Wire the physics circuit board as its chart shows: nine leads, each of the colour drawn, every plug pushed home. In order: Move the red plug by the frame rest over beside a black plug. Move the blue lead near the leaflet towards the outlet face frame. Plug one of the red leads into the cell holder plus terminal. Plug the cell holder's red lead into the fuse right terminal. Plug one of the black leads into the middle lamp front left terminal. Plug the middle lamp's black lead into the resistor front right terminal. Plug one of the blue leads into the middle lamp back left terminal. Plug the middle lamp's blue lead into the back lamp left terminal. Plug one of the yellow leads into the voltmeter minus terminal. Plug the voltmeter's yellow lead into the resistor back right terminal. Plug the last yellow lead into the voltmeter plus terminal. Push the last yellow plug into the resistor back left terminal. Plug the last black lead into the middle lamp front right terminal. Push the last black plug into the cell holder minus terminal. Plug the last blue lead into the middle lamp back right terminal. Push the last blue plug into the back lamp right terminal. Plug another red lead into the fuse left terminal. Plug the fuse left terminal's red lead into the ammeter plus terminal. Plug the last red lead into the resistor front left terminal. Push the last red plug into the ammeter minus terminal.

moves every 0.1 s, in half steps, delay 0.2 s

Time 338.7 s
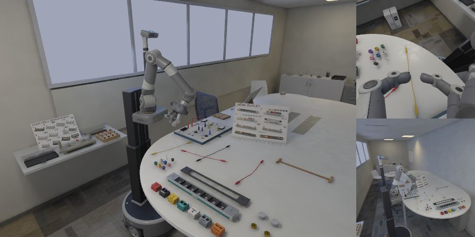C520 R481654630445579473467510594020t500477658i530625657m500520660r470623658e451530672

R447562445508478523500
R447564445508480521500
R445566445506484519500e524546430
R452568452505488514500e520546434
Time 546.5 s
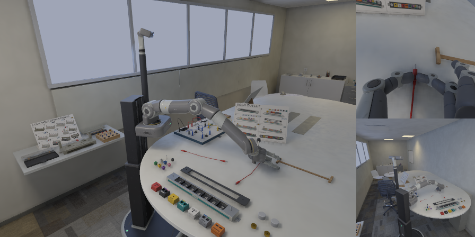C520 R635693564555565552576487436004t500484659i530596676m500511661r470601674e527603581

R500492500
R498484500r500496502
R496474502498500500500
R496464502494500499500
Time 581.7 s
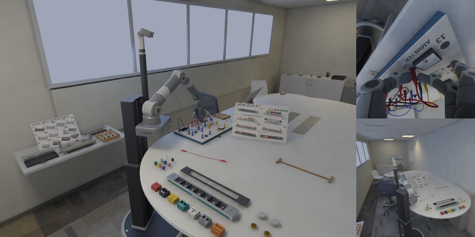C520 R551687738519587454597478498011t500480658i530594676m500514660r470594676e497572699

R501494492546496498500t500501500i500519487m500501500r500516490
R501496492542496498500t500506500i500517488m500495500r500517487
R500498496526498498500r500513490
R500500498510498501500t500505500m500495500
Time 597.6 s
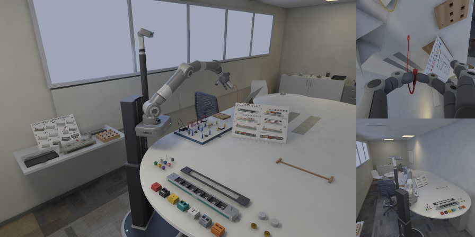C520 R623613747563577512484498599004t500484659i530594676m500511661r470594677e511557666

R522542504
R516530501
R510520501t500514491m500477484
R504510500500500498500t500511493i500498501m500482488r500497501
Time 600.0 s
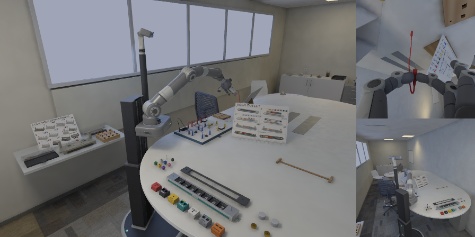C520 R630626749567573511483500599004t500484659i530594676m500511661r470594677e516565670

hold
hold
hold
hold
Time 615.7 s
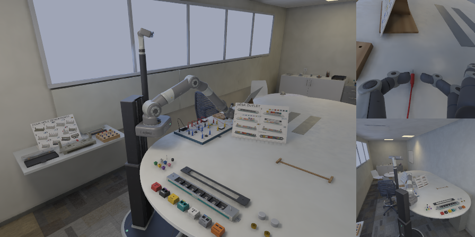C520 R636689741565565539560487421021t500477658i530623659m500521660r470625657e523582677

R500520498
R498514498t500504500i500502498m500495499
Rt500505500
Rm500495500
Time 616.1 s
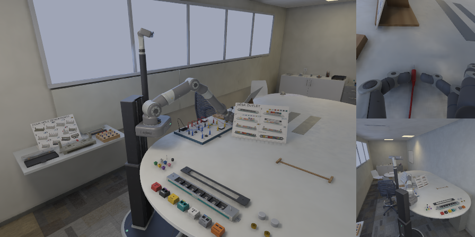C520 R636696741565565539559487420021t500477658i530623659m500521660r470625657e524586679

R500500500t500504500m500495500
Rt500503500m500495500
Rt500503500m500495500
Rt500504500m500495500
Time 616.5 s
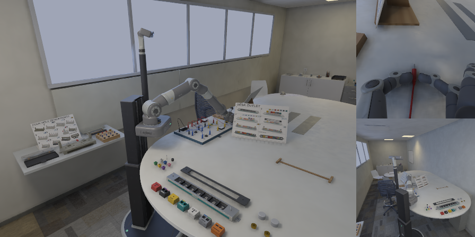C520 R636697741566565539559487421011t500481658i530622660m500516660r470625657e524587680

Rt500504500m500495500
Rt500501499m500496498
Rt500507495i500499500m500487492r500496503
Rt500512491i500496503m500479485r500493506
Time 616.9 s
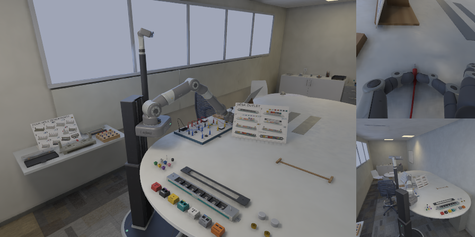C520 R636696741566565538559487420004t500484658i530622660m500512661r470625657e524587680

Rt500514490i500493506m500477483r500492507
Rt500516490i500494505m500475483
R500498502i500495503r500492506
R500494502i500495503r500490508
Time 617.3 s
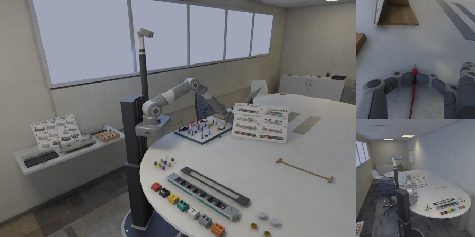C520 R636696740566565538559487420004t500484658i530615665m500511660r470623659e524587680

R500486500i500497502r500491507
R500482500r500492506
R500486498t500515491i500503498m500477485r500492505
Rt500511493i500502499m500482489r500492505
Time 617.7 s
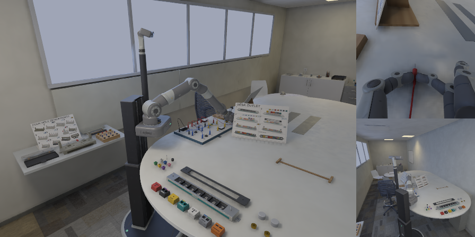C520 R636695741566565538559487420004t500484659i530605672m500511661r470615665e524586680

Rt500508496i500501499m500488493r500492505
Rt500508495i500502499r500492505
Rr500494503
Ri500499500r500497501
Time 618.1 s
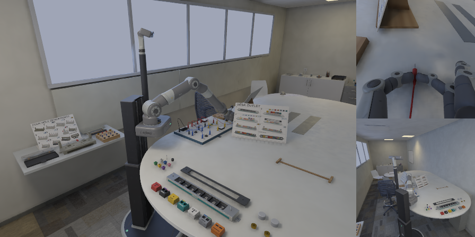C520 R636693740566565538559487420004t500484659i530605672m500511661r470607671e524584679

Rt500509494i500500499m500485491
Rt500511493i500500499m500483489r500497501
R498496500t500513492i500496502m500480487r500495502
R498476500t500514491i500493504m500478485
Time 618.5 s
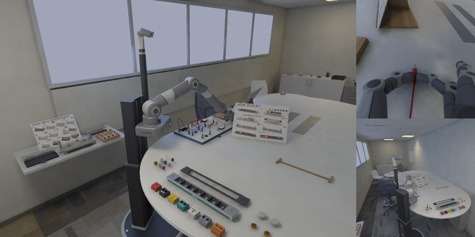C520 R636693740566565538559487420004t500484659i530605672m500511661r470601674e524584679

R500450500t500516490i500492504m500475483r500495502
R500418500t500514491m500478485
R494398499t500511493i500496502m500482489r500496502
R477402510500492502500t500509495i500495502m500486492r500496502
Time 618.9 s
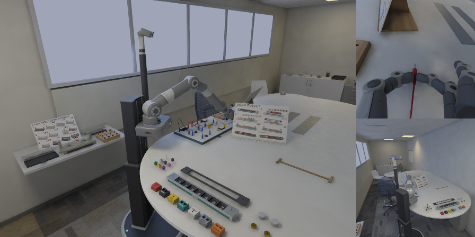C520 R636688741566565539559487421004t500484659i530600674m500511661r470596675e523581677

R462422523498484502500r500498501
R465452531493478505500t500510494i500497501m500484490r500501500
R471474538491474511500t500512492m500482488
R477484538489470513500t500514491i500501500m500479486
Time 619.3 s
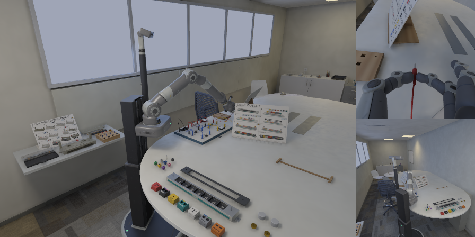C520 R631667743563565542564487424004t500484659i530594677m500511661r470592677e519567669

R474482540485464515500t500515490m500477484
R470482540483458515500t500516490m500476483
R466484539481456512500
R463490537477458510500
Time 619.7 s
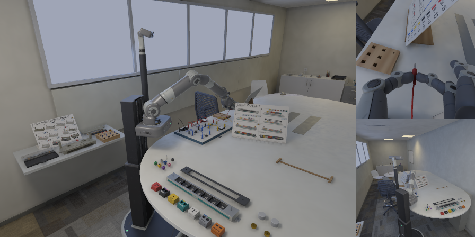C520 R624663752547575547580487442004t500484659i530594677m500511661r470594677e526571657

R456492538473460506500t500516489
R450492538472462502500
R447494535468466499500
R447496529466468497500
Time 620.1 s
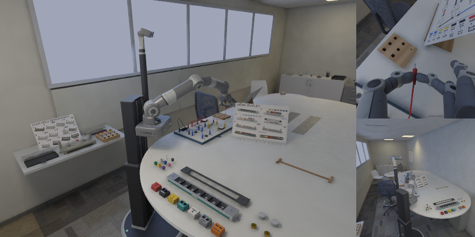C520 R616660760527585545595485473004t500484659i530594677m500511661r470594677e529579661

R448498525464466495500
R448500519462466495500
R448500515463468493500
R449498512463468491500
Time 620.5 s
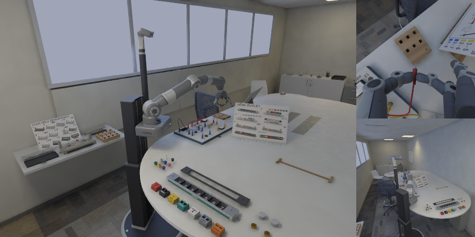C520 R604659767519594528598479503004t500484659i530594677m500511661r470594677e525582675

R449498506461468488500
R448500501461468488500
R448502497463466487500
R451502492465466487500
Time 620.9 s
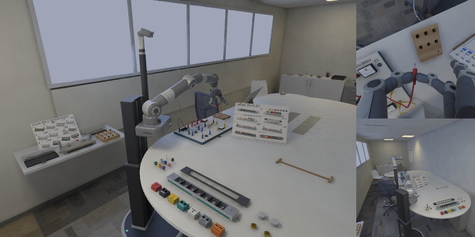C520 R593659769521598506592478534004t500484659i530594677m500511661r470594677e517583687

R449500485463468485500
R447500483463468485500
R446502479463470487500
R449504469463472487500
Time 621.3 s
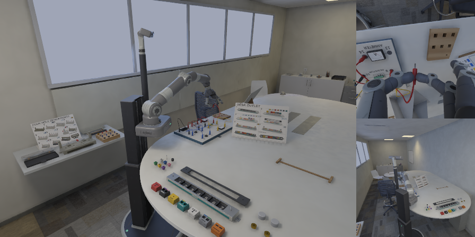C520 R582659767532594487577482561004t500484659i530594677m500511661r470594677e508577693

R453504462467468485500
R457514462473466486500e469456487
R465542467481470486500
R478570476487478487500t500514491i500499500m500479486r500499500
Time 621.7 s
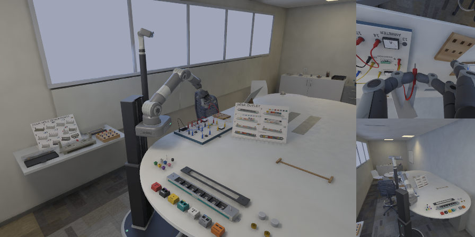C520 R571659761547584473558493581004t500484659i530594677m500511661r470594677e498568695

R491582491493490493500t500511493i500498500m500484490r500498500
R496578500t500509494m500487492
R500554500t500508495m500488493
R500528498t500508494i500501500m500487492r500501500
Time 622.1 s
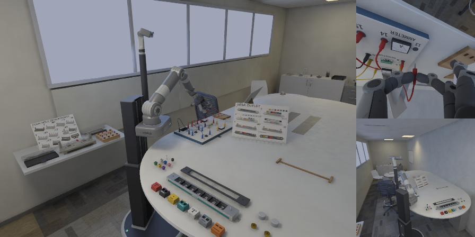C520 R565673756559577474543498590004t500484659i530593677m500511661r470593677e495567696

R498510498
Rt500508495i500502500m500488493r500502500
hold
hold
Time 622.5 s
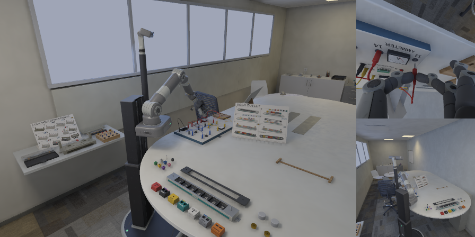C520 R565681756559577473543498590004t500484659i530593677m500511661r470593677e497571698

hold
R502508498
R506516499
R506516499
R504510498
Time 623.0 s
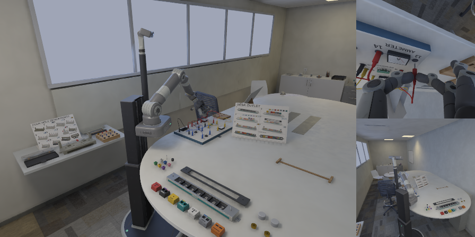C520 R565681756558577474543498590004t500484659i530595677m500511661r470595677e497571698

R502504496
R502502496
R502504498
R500504500
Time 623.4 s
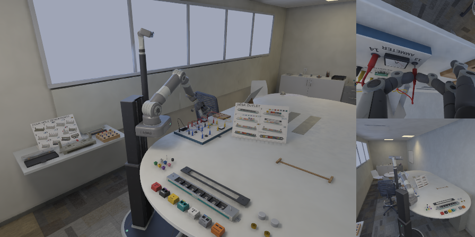C520 R567684755558577474543498590004t500484659i530595677m500511661r470595677e498573699

hold
R498500500
hold
hold
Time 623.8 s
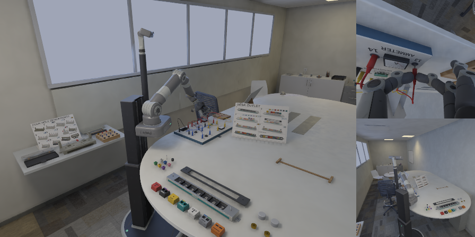C520 R567685755558577474543498590004t500484659i530595677m500511661r470595677e498573699

hold
R498502500
R496502500
R496502502
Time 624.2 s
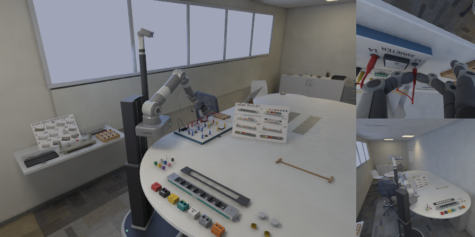C520 R567685755559577474543498590004t500484659i530595677m500511661r470595677e498573699

R496502502t500509494m500487492
R498504500
R498508500
R498510500t500510493i500500499m500484490r500500499
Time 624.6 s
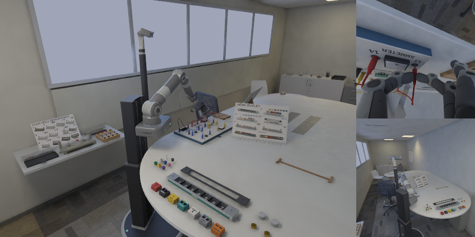C520 R566685755559577474543498590004t500484659i530595677m500511661r470595677e498573699

R500514498t500512493m500482489
R500512498t500513492m500480487
R500508498t500514491m500478485
Rt500516490m500475483
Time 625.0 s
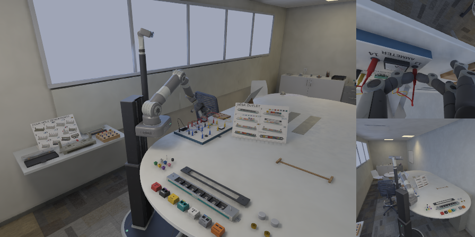C520 R566687756559577474543498590004t500484658i530594676m500511661r470594676e498574700

hold
hold
R500506500
hold
hold
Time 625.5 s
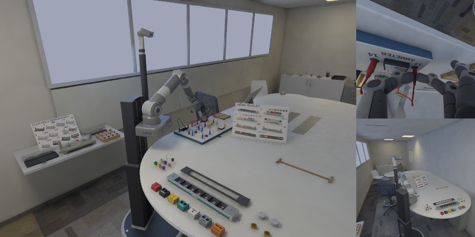C520 R566687755559577474543498590004t500484659i530594676m500511661r470594676e498574700

Rt500508495m500487492
R500502500502500502500t500500501m500499500
R500498498511498517500t500498500m500501500
R502492498519498532500t500497500m500503500
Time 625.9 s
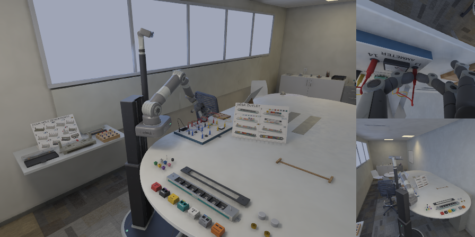C520 R566687755559577474543498590004t500484659i530594676m500511661r470594676e498574700

R507484495523498538500t500495500m500505500
R506482497525498540500t500494500i500509496m500508500r500509496
R506486499525498540500t500497499i500516492r500516492
R508490499525498540500i500522488m500504499r500521488e565510425
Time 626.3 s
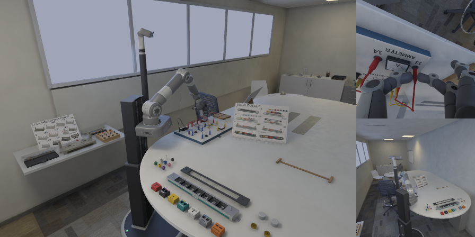C520 R566685755539591486542496591010t500481659i530595676m500514661r470595676e505570690

R510494497527498541500i500519488r500519488
R512496495525500538500t500506500i500516488m500494500r500516488
R508498497516500526500m500495500
Rm500495500
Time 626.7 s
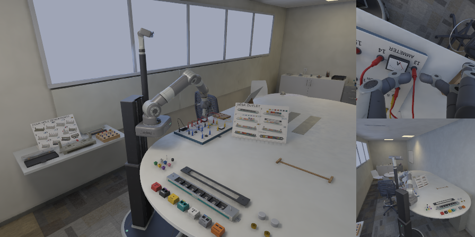C520 R567684755511599503543492590017t500479658i530618663m500519660r470618663e518571675

Rt500504500m500494500
Rt500504500r500503497
Rt500499500m500495500
Rt500502498i500501499m500496498
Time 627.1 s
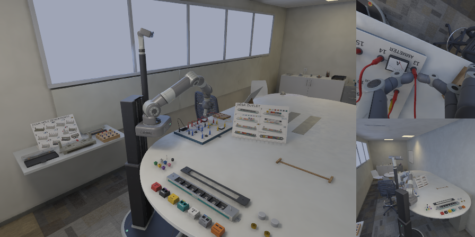C520 R567684755504600508543491590005t500484659i530624658m500512661r470622660e523574670

Rt500506496i500498502m500490494r500500499
Rt500510494i500494505m500486491r500496503
Rt500511494i500491508m500484490r500493505
Ri500490508r500494505
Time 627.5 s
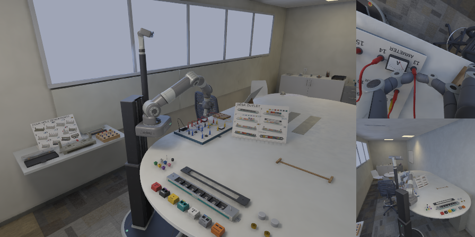C520 R567684755504600508543491590004t500483659i530622659m500511661r470619662e523574670

R500502500i500492506r500496503
R500504500r500499501
R500506500i500496503r500498501
R500510500
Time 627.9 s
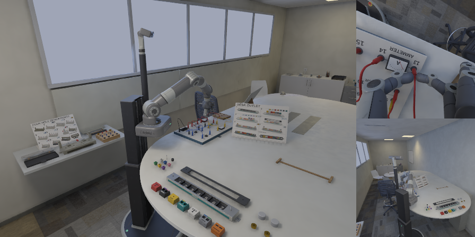C520 R567684755504600508543491590004t500483659i530612668m500511661r470610669e523574670

R500514500
R500518500
R500522500
R502524500
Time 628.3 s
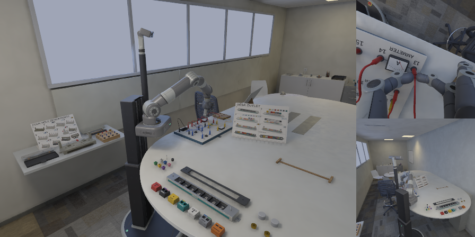C520 R567684755504600508543491590004t500484658i530609670m500511661r470604673e523575670

R502524500
R502520500
hold
hold
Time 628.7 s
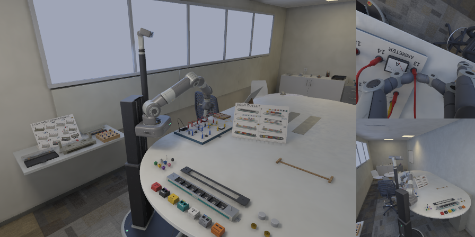C520 R567686755504600508543491590004t500483658i530609670m500511660r470603673e524576670

R502512500t500510495i500501499m500486492r500504498
R500506500t500505497i500506496m500493496r500508495
R498502502t500496500i500514489m500506500r500515489
R491500505t500494500m500509500r500512491
R479492510t500493501i500511490m500511501
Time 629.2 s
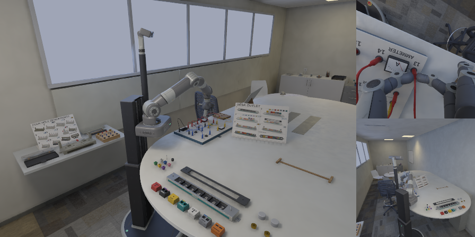C520 R567686755504600508543491590004t500483658i530609669m500511660r470606671e523575670

R467482515m500507501r500510492
R458476518t500498500m500503500
R460470519
R475460512
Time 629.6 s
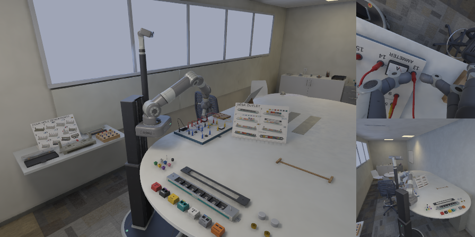C520 R563684757504600508543491590020t500478658i530623658m500521660r470619662e522573671

R494444503
R500418500
R500392498
R498382498498500502500e477466488
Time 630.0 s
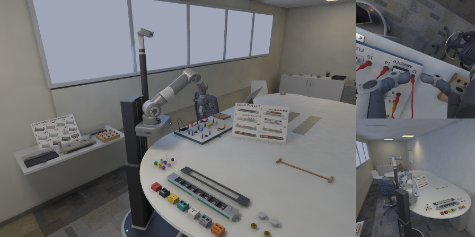C520 R557675760504600508543491590021t500477658i530624657m500521660r470624657e518568671

R498382498496500502500m500499500
R493386489494500501500
R480396476494500503500
R464426459
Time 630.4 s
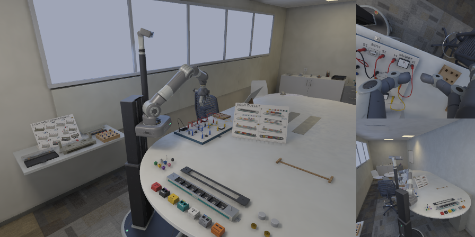C520 R557653760504600508543492590021t500477658i530624656m500521660r470624657e512559668

R456458448
R468476459498500502500
R482482478
R493490493
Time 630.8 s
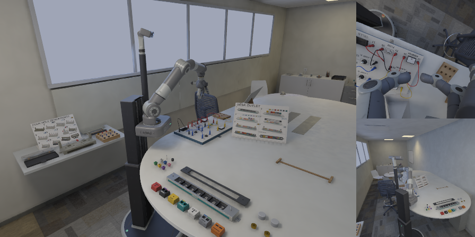C520 R550633752503600505543494590020t500477658i530624656m500520660r470624657e503548661

hold
hold
hold
hold
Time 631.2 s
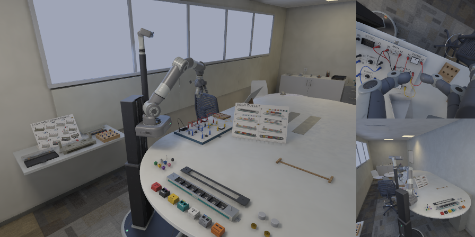C520 R547630749502600504543495590020t500477658i530624656m500520660r470624657e501546659

hold
hold
hold
hold
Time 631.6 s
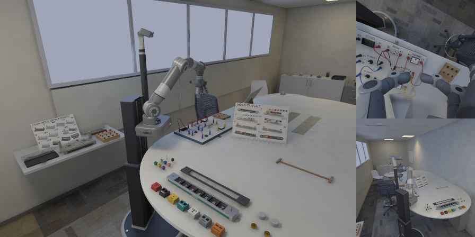C520 R547630749502600504543495590020t500477658i530624656m500520660r470624657e501546659

hold
hold
hold
hold
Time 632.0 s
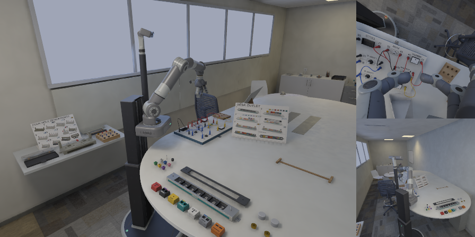C520 R547630749502600504543495590020t500477658i530624656m500520660r470624657e501546659

hold
hold
hold
hold
